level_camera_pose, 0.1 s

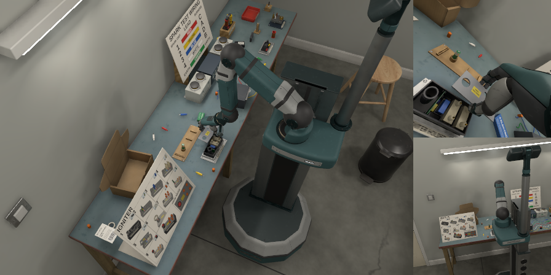R 2 1532 1105, 2 100 5, -87 0 49, 51, tips 15 13 124, 21 79 125, 4 79 125. Base. Camera 1614, 0 82 57, 100 0 0
R501883526502600505413500549051t500500500i500500500m500500500 B500500500

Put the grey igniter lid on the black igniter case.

R505882516502600505410500543037t500514498i500491499m500495499
